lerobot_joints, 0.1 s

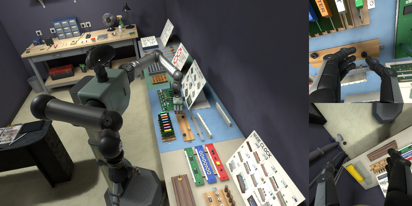R joints -7 139 2 94 -78 48 13, 429 -523 452, 0 0 -100, 0 100 0, 126, tips 0 -75 145, 23 74 147, 0 74 147, -23 74 147. L joints 77 77 -94 122 -76 -11 54, 381 382 96, 1 -1 -100, -19 98 -1, 23, tips 0 22 145, 23 -19 147, 0 -19 147, -23 -19 146. Torso joints 804. Base. Camera 789 -895 1188, -35 73 -59, 93 34 -13
{"right_j1.pos": -6.7, "right_j2.pos": 138.8, "right_j3.pos": 1.6, "right_j4.pos": 93.5, "right_j5.pos": -77.5, "right_j6.pos": 47.7, "right_j7.pos": 12.9, "right_grip.pos": 100, "right_thumb_x.pos": 0.0, "right_thumb_y.pos": -75.3, "right_thumb_z.pos": 145.1, "right_index_x.pos": 23.0, "right_index_y.pos": 73.6, "right_index_z.pos": 146.7, "right_middle_x.pos": 0.0, "right_middle_y.pos": 73.6, "right_middle_z.pos": 146.7, "right_ring_x.pos": -23.0, "right_ring_y.pos": 73.6, "right_ring_z.pos": 146.7, "left_j1.pos": 77.4, "left_j2.pos": 77.5, "left_j3.pos": -94.2, "left_j4.pos": 121.7, "left_j5.pos": -76.4, "left_j6.pos": -10.9, "left_j7.pos": 54.1, "left_grip.pos": 18, "left_thumb_x.pos": 0.0, "left_thumb_y.pos": 21.6, "left_thumb_z.pos": 145.2, "left_index_x.pos": 23.0, "left_index_y.pos": -19.5, "left_index_z.pos": 146.7, "left_middle_x.pos": 0.0, "left_middle_y.pos": -19.2, "left_middle_z.pos": 146.8, "left_ring_x.pos": -23.0, "left_ring_y.pos": -18.9, "left_ring_z.pos": 146.5, "t1.pos": 804.0, "forward.pos": 0.0, "left.pos": 0.0, "turn_left.pos": 0.0}

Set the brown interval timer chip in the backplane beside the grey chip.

{"right_j1.pos": -6.7, "right_j2.pos": 138.7, "right_j3.pos": 1.6, "right_j4.pos": 93.6, "right_j5.pos": -77.5, "right_j6.pos": 47.7, "right_j7.pos": 12.9, "right_grip.pos": 100, "right_thumb_x.pos": 0.0, "right_thumb_y.pos": -75.3, "right_thumb_z.pos": 145.1, "right_index_x.pos": 23.0, "right_index_y.pos": 73.6, "right_index_z.pos": 146.8, "right_middle_x.pos": 0.0, "right_middle_y.pos": 73.6, "right_middle_z.pos": 146.8, "right_ring_x.pos": -23.0, "right_ring_y.pos": 73.6, "right_ring_z.pos": 146.8, "left_j1.pos": 76.8, "left_j2.pos": 70.5, "left_j3.pos": -93.9, "left_j4.pos": 117.9, "left_j5.pos": -76.7, "left_j6.pos": -11.2, "left_j7.pos": 39.3, "left_grip.pos": 18, "left_thumb_x.pos": 0.0, "left_thumb_y.pos": 22.1, "left_thumb_z.pos": 145.2, "left_index_x.pos": 23.0, "left_index_y.pos": -18.7, "left_index_z.pos": 146.6, "left_middle_x.pos": 0.0, "left_middle_y.pos": -18.5, "left_middle_z.pos": 146.7, "left_ring_x.pos": -23.0, "left_ring_y.pos": -18.7, "left_ring_z.pos": 146.4, "t1.pos": 803.9, "forward.pos": 0.0, "left.pos": -0.1, "turn_left.pos": 0.0}
